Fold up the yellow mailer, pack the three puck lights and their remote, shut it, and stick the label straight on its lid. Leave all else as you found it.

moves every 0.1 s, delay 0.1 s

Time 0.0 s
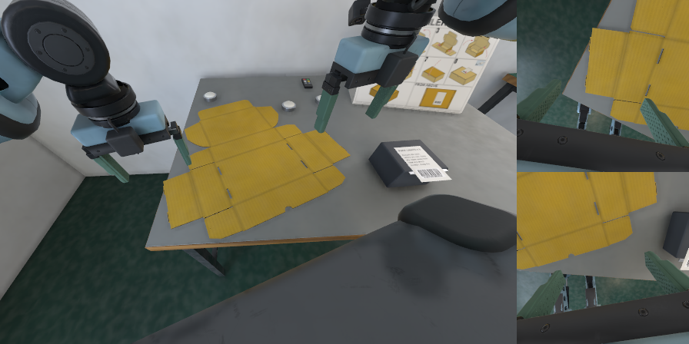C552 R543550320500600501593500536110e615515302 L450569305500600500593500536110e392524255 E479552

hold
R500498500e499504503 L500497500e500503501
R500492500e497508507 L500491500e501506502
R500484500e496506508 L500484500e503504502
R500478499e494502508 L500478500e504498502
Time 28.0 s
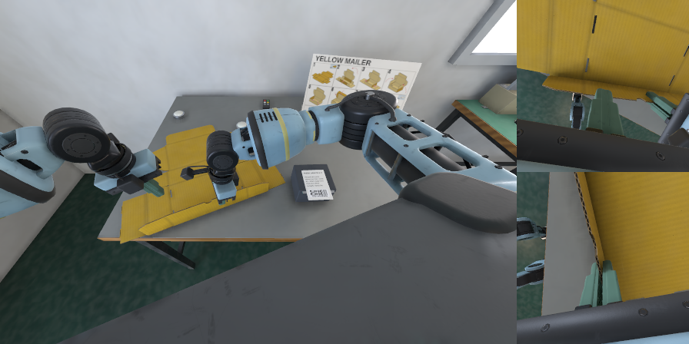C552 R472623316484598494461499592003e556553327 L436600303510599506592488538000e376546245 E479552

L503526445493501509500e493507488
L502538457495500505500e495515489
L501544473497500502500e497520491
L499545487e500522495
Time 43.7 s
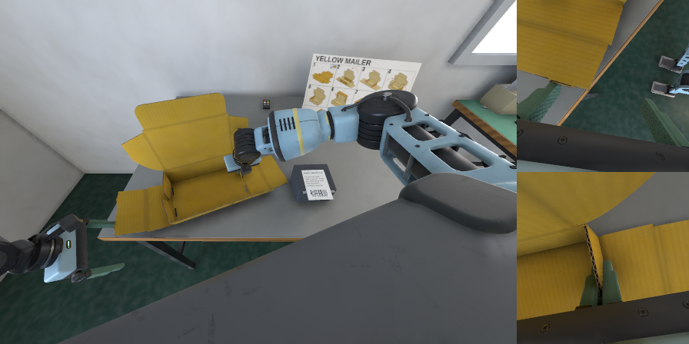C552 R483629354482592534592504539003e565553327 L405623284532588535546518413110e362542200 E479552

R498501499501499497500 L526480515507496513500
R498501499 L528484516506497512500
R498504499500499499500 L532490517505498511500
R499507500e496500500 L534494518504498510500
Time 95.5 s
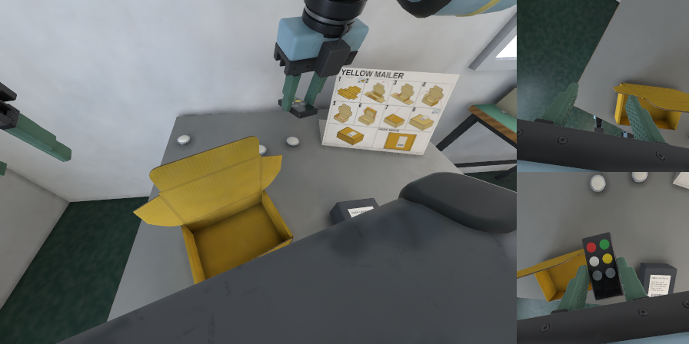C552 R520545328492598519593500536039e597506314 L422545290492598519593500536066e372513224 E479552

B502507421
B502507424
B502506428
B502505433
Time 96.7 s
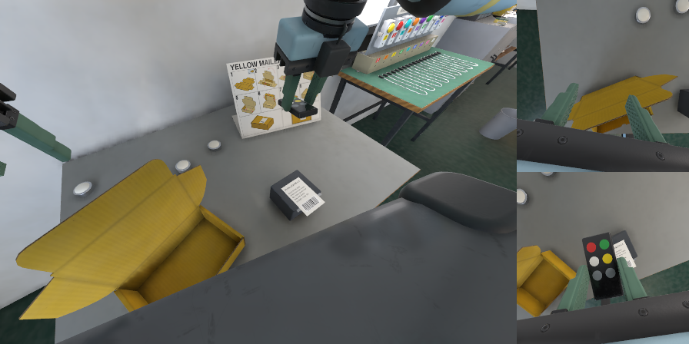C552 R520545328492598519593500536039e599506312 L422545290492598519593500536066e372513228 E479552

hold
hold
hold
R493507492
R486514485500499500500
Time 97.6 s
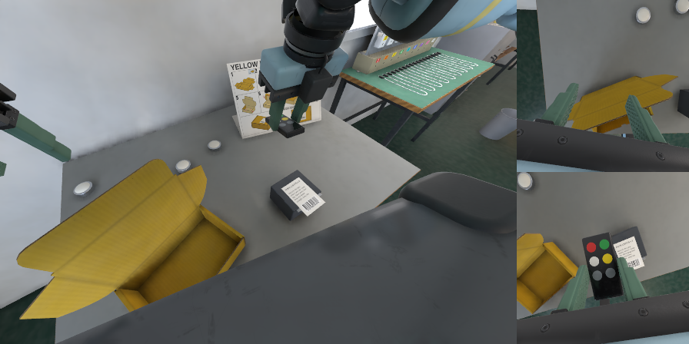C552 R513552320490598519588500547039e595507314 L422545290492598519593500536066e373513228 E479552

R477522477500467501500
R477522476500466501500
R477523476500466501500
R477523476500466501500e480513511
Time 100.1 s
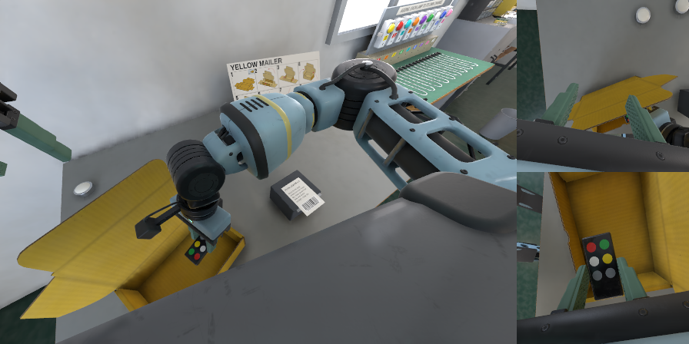C552 R469602280485597480418499557039e545541326 L422545290492598519593500536066e373513228 E479552

R498538501e497519499
R499539501e497521498
R500539500e497523498
R499537500e497521497
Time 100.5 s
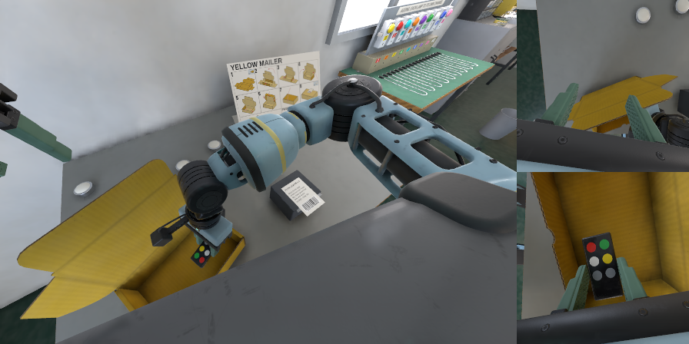C552 R469617280486597480418500557039e544547325 L422545290492598519593500536066e373513228 E479552

R499530500
R500521500500501500513
R501512500
R500504500
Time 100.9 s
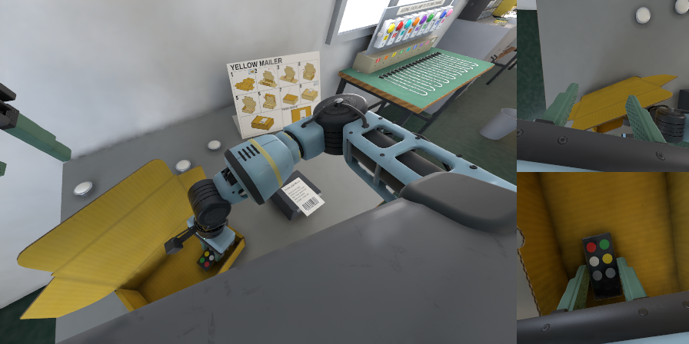C552 R469630280486597480418500557044e543555324 L422545290492598519593500536066e373513228 E479552

hold
hold
hold
E508498
E531493
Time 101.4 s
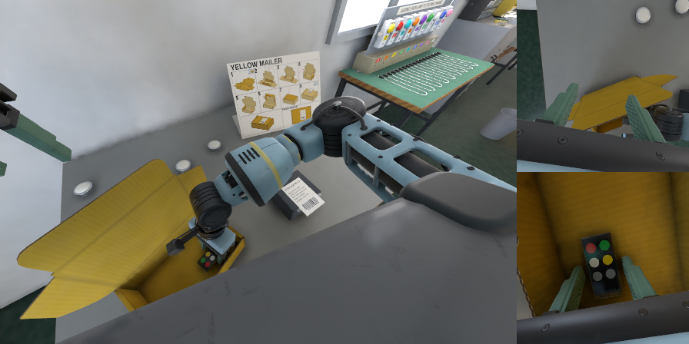C552 R469631280486597480418500558052e543556324 L422545290492598519593500536066e373513228 E479552

E565486
E598479
E621473
E628472
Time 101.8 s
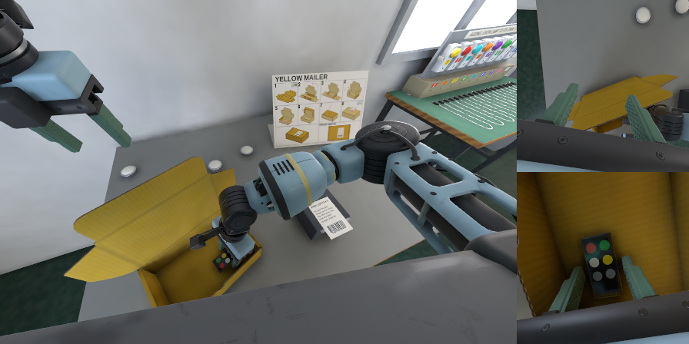C548 R484632286481597485438500578052e567557308 L441546309498598521600500508066e377514263 E495549

E617474
E591480
E555488
hold
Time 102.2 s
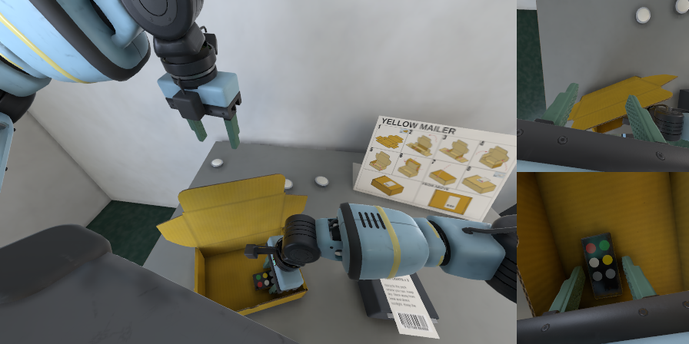C542 R511634286476597495481500598052e595559267 L484549326508598519592500462066e406516315 E522543

hold
hold
hold
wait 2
R500490500 L496509513501499500503
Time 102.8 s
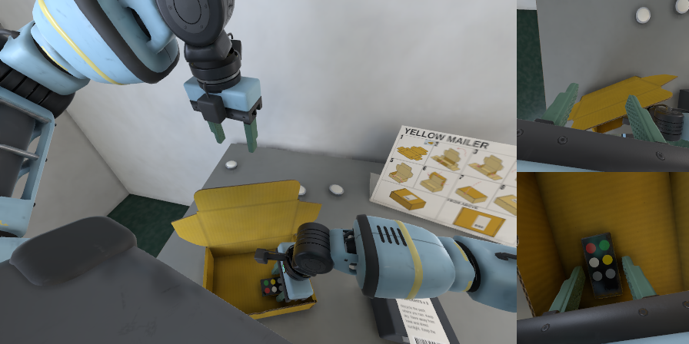C542 R514634285475597497486500599052e597559262 L490549326509598519590500457066e411517320 E526542

R500479500 L492518527502497499506
R500467500 L488524537502496499500
R500458498e506474500 L487527541503496499504
R501452497e506470499 L486531545504496499500
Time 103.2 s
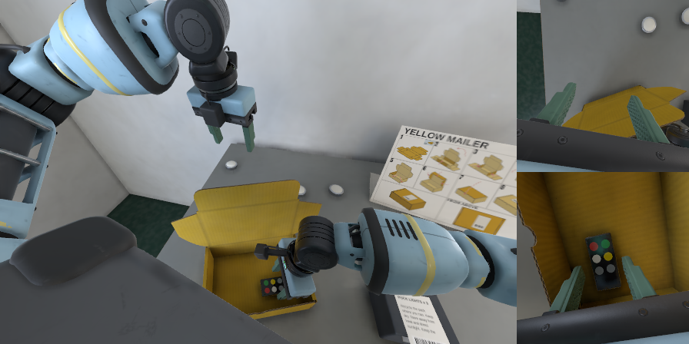C542 R514626285475597497486500599052e598555262 L487555336509597521592500460072e407521320 E526542

R501451496500501500500e506470498 L485533548504496499504
R504456492499511500500e509472494 L484534550504495499500
R508462486499522500500 L485535551504495499505
R514466481499527500500 L486535550504495498500
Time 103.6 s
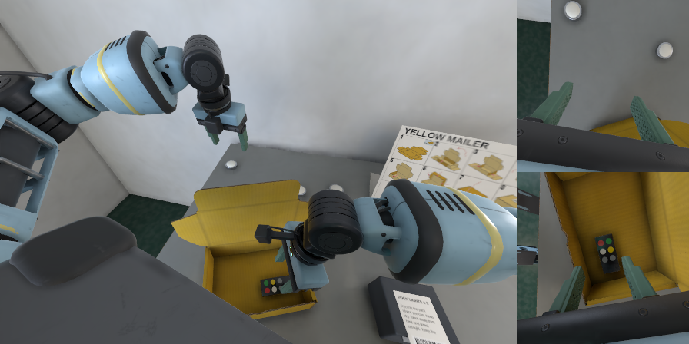C542 R515606283475597498493500600052e601542260 L480569356509596527594501466080e403530320 E526542

R519470478499529500500 L486536550504495498503
R525471478499531499500 L485536550505496499500
R530471480498532499500 L486537549505496499500e506512504
R534472483498532499500 L488536546504495499500
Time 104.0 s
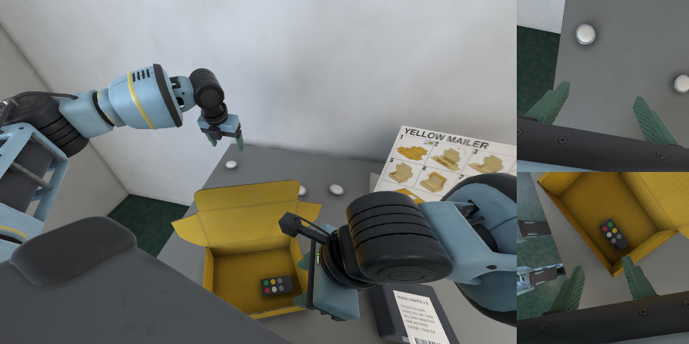C542 R525590273478597510541500591052e613530248 L473587381508594533596501473088e403538322 E526542

R537472486499532499500e526477462 L489534543504495499500
R540473491499532500500e524479458 L490534539504496498500
R542474496499533500500 L492532535504497498500
R543476500498533499500 L495530528503497499500
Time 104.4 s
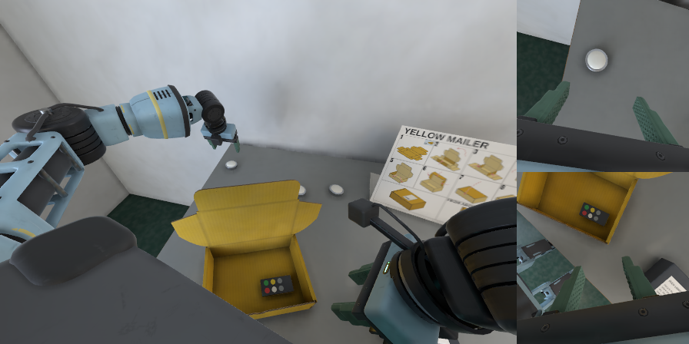C542 R539580268483597517575501566052e621523236 L469600397508592538598501479088e408543324 E526542

R544478504498532499500 L498527521503497499500
R545479508499532499500 L500516513
R544480511499532499500
R541481513499530499500e504493480 L501500500
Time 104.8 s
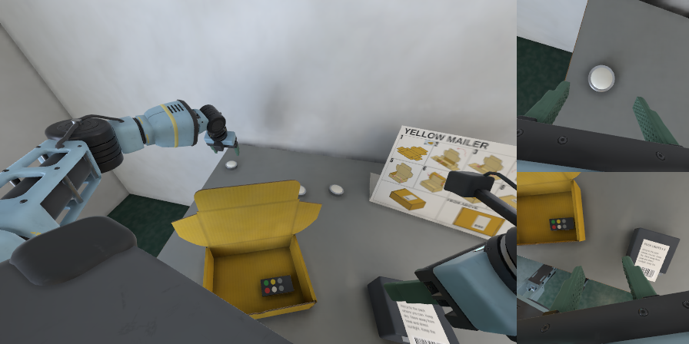C542 R558570270493597521597501523052e628519219 L467611406507591541599500483088e413549326 E526542

R538484514499528499500e502493485
R534486514500525499500
R531488515500523499500
R528490515499521499500
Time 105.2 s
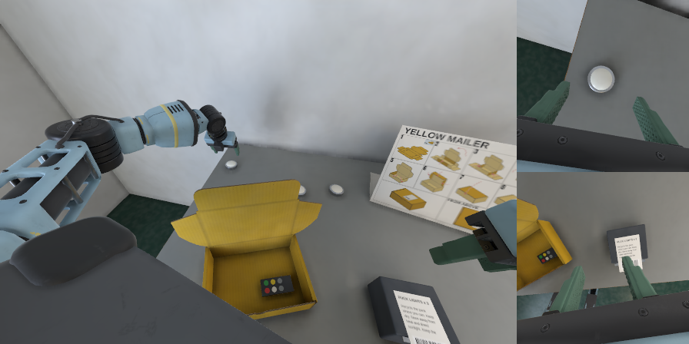C542 R574562275503598521598501481052e629517212 L467611406507591542598500483088e413549326 E526542

R523492513499518499500
R513495508500511499500
L500500500
R500500500
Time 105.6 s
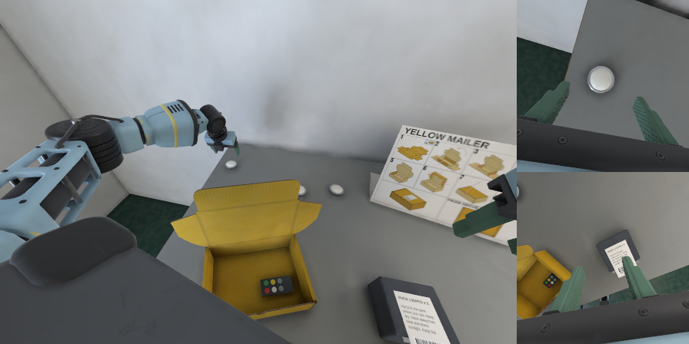C542 R584559280509598518590500456052e629516213 L467611406507591542598500483088e413549326 E526542

R500500500
hold
hold
L501516504
L502533508e514513503
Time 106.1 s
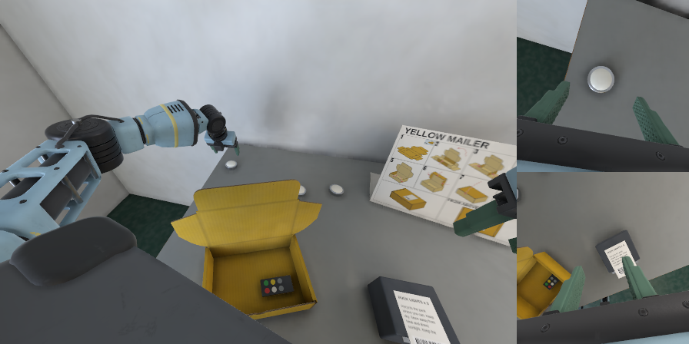C542 R584558280509598519590500457052e629516213 L467611406507591542598500483088e413549326 E526542

L502543510e519518504
L502542512e522520503
L501538510
L501527508
